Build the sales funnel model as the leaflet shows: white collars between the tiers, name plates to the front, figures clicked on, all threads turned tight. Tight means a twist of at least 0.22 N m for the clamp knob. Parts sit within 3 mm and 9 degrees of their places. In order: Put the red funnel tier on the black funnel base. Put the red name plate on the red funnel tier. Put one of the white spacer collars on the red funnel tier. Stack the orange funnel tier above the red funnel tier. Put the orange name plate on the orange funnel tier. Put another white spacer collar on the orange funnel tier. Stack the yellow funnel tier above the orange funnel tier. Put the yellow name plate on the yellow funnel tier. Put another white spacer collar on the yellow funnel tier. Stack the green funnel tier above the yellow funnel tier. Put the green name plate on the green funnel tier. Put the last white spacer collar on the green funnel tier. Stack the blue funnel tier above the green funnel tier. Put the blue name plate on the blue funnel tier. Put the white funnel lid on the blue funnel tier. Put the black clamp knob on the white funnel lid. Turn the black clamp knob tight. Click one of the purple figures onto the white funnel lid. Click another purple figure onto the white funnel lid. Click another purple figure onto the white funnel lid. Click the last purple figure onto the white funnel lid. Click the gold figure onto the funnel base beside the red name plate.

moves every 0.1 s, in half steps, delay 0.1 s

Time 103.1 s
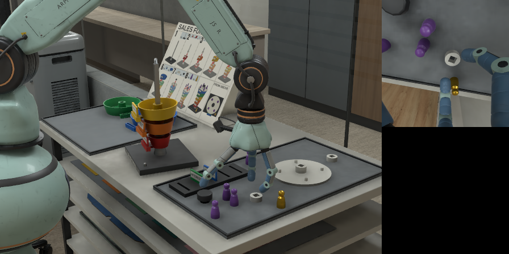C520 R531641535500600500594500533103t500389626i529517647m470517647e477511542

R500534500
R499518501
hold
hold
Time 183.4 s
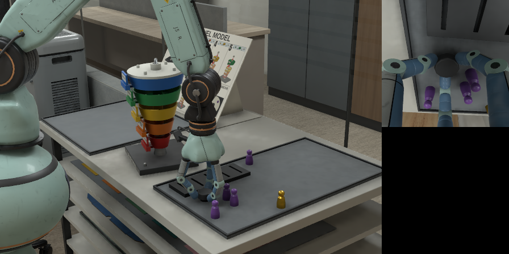C520 R505642537500600500599500517029t500479645i521512646m480511646e466499543

R489410526500458500500
R483414540500438500500t500521490i471484482m529486482
R481424548500424503500t500523487i468482478m532484478
R479430550500418503500t500526485i466480475m535483475
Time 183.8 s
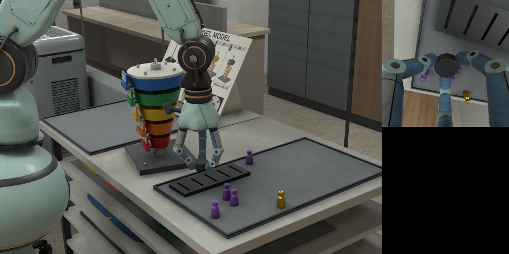C520 R502624543501600500586499550029t500479646i521512646m480511646e451488547

R478430551501416501500
R478432551500418500500
R478430551500418500500t500525486i465481475
R478430551500418503500
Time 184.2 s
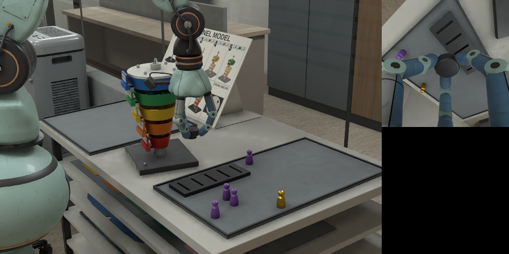C520 R497608554501600500540500592029t500480645i521512646m481511646e437481550

R478430551500418503500
R479430552500418500500
R479432550501418501500
R478430551501416501500
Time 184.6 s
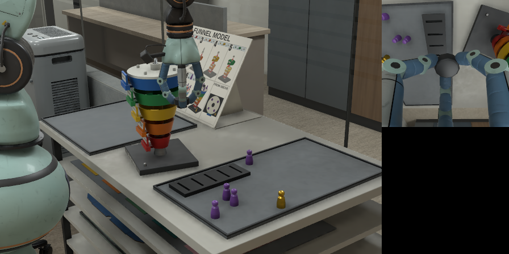C520 R492593565501600500480500598029t500480645i521512646m481511646e424476550

R478430551501418501500
R478432551499418501500m535484475
R479436552499418501500
R478446554501418501500
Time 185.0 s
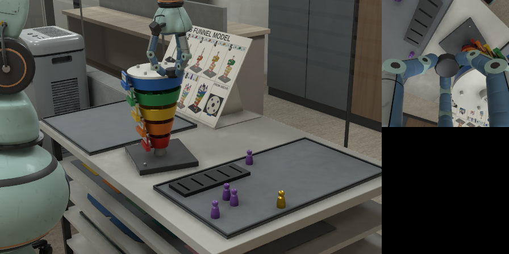C520 R487578576500600499426501568029t500480645i521512646m481511646e415474548

R476456558501418501500
R474470561501418501500
R474484564501418501500
R472498565501420501500
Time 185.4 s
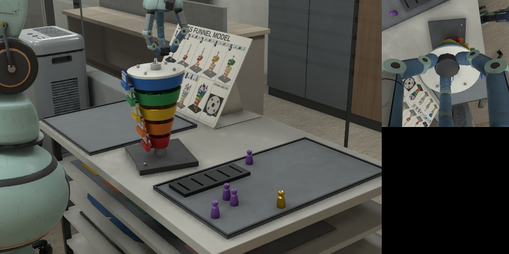C520 R482570589500600499401500512029t500480645i521512646m481511646e413474548

R474508561501428501500
R479512550501444501500
R485512535501460501500i464481474m536485475
R492508517500480500500
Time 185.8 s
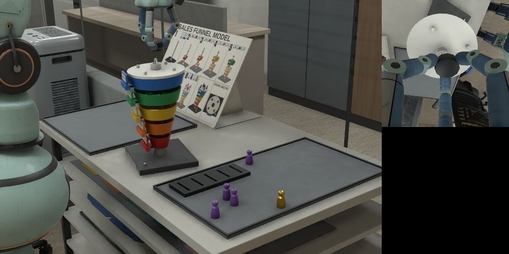C520 R477571601500600499407500464029t500480645i521512646m481511646e416475550

R497504506t500522488i467483478m534486478
Rt500516493i473487485m527490485
hold
R501502499i472486484
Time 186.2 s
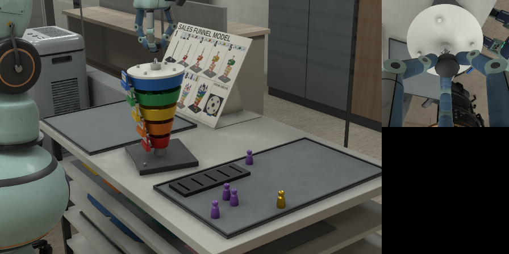C520 R476572602500600499409500459029t500480645i521512646m481512646e416475550

R501512499503500500500i472486483
R501522499
R500524500
R500520500
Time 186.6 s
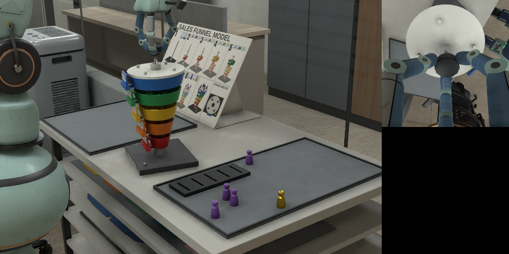C520 R476575602500600500409500459029t500479646i522512646m481512646e417475551

R500516500
R500514500501506501500t500518491i469486481m528489483
R500514500501528501500t500520489i466484478m531487480
R500514500500554500500t500523488i463482475m534485478
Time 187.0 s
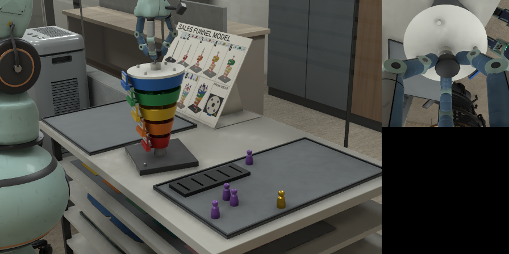C520 R476577602500600501407500463029t500480645i522512646m482513645e417475551

R500512500499584501500t500523487i461482472m534483476
R500512500499606501500t501522488i462483474
R500512500499616501500
R500512500500618500500
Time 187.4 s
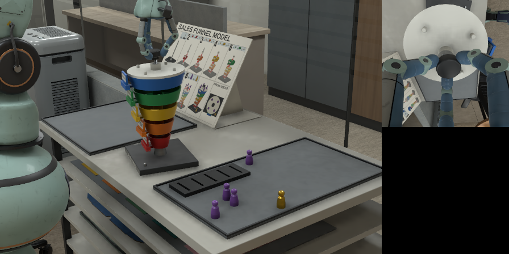C520 R476577602501600501404500527028t500481644i523513646m482513645e417475551

R500512500500620500500
R499512499499618501500
R499512499500618503500
R497512500501618501500t501521490m534483477
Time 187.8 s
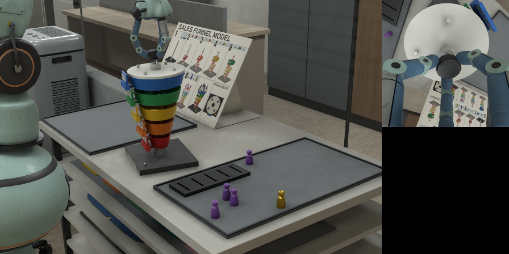C520 R477577602501600500459500591028t500482644i522513646m482513645e417475551

R497510503500618500500t501521489i461483472m534483476
R497502503500618500500t501522489i460482471
R499502504501620501500
R500500503501620501500i463483474
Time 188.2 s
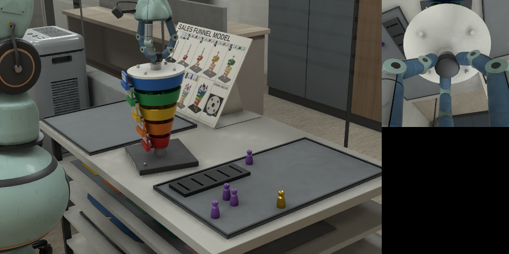C520 R476579602501600500544500590028t500479646i521512645m480510645e418475552

R500500503500618500500
R501500504500618500500
R503500503500618500500t501523487m536487476
R503500503500620500500
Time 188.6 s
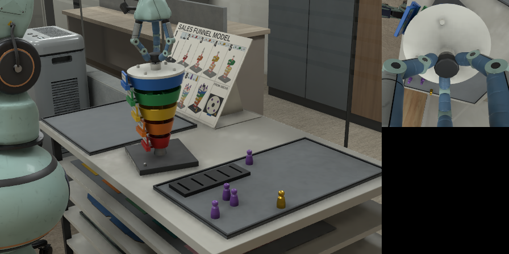C520 R476579602500600499597500525028t500479646i520512645m480510645e418475552

R503500503501620499500
R504500501501618499500
R504500501500618500500
R503500500500618500500
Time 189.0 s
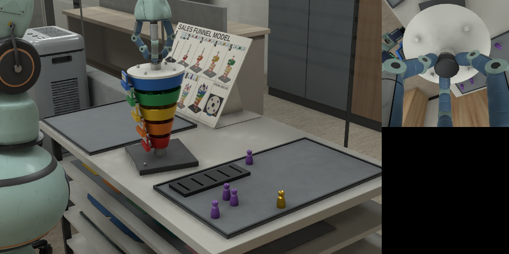C520 R476579602499600500581500441028t500479646i520512645m480510645e418475552

R504500499500618500500
R504500499500620500500
R503500497500620500500t501523488i464482474m537488477
R503500497499614499500
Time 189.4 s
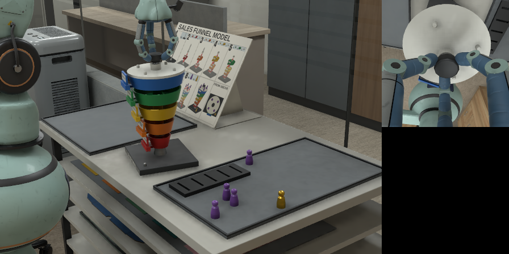C520 R476579603499600501507501400028t500479646i520512645m480510645e418475552

R503500497500596500500
R501500496500572500500
R501500496500542500500
hold
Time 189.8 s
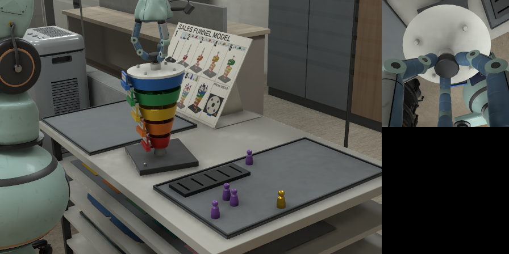C520 R476579603500600501447501416029t500479646i521512645m481511646e418475552

hold
hold
Rt500512495i479491490m520492491
Rt500499500i499500500m501500500
Rt500498500i502501500m498501500
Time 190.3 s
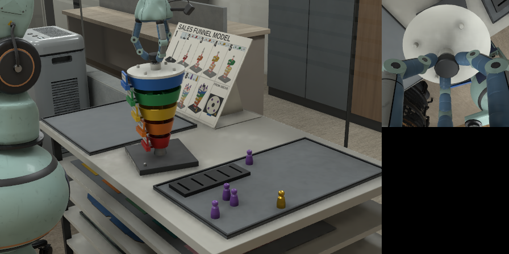C520 R476579603500600501444501417030t500478646i521512645m480511646e418475552

R500500497499496501500t500496500i503502500m497502500
R500500497499474501500i504502500m497503500
R501500499500446500500i503502500m498502500
R500500500501416499500t500499500i499500500
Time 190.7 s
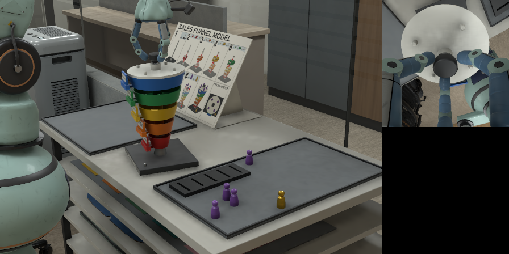C520 R476579602499600500462500408038t500474646i525514646m476513646e418475552

R500500500500394500500t500497500i499500500m499501500
R500500500500384500500i500500501m499501500
R500500500500382500500t500497500m499501500
R500500500500382500500m499501500
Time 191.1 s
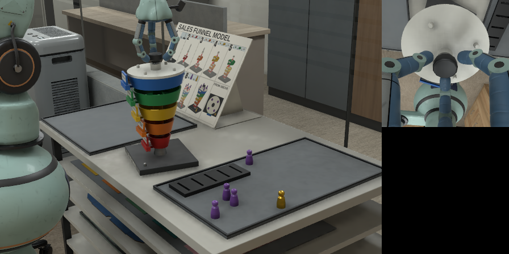C520 R476579602499600500542500409041t500472646i525514646m475514646e418475552

R500500500500382500500i501501500
R500500500500384500500
R500498500500382500500
R500500500500384500500
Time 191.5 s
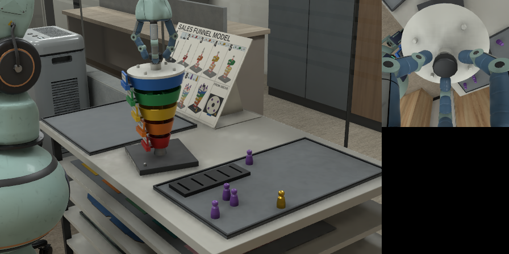C520 R476579602500600499597500474043t500471646i526515646m475515646e418475552

R500500500500382500500
R500500500500382500500
R500500500500384500500
R500500500499384501500
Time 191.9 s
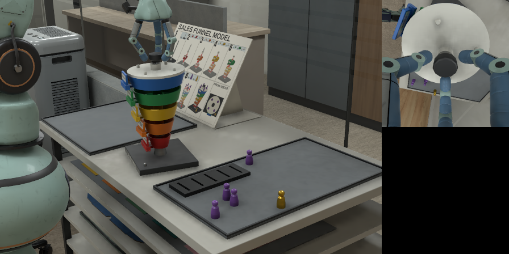C520 R476579602501600500582499558043t500471646i526515646m475515646e418475552

R500500500499382501500
R499500501500382500500
R500500500500384500500
R500500500500384500500
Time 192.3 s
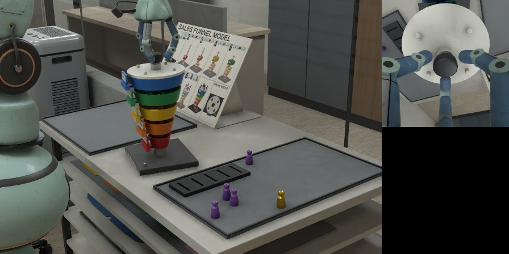C520 R476579602501600500507500600043t500471646i526515646m475515646e418475552

R500500500500384500500
R500500500500382500500
R500500500500382500500
R500500500500382500500
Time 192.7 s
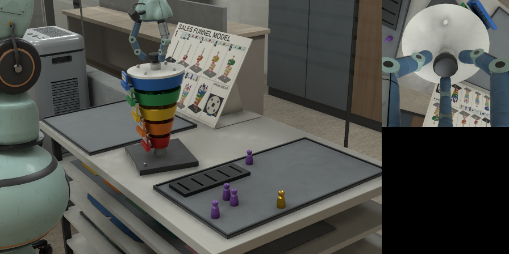C520 R476579602500600501428500570043t500471646i526515646m475515646e418475552

R500500500499382499500
R500500500499382499500
R499500499500386500500
R500500500500404500500
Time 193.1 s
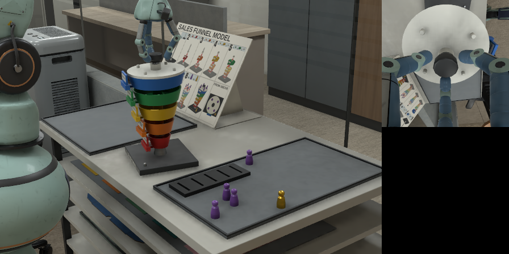C520 R476579602500600501400500490043t500471646i526515646m475515646e418475552

R500500500500428500500
R500500500500462500500
R500500500500486500500
hold
